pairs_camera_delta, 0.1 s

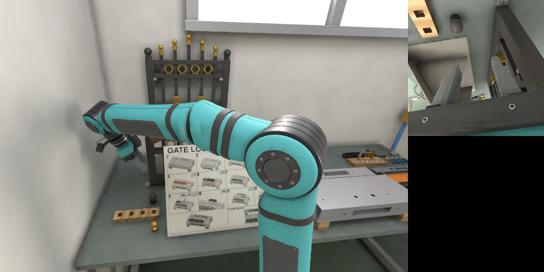R -227 103 780, 40 72 57, -31 -48 82, 46. Base. Camera 615, 3 -90 -44

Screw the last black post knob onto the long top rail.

position x=+5 y=+57 z=+17 rotation rx=-5.8 ry=-5.8 rz=+1.2 | base forward=+0 left=+0 turn_left=+0.0
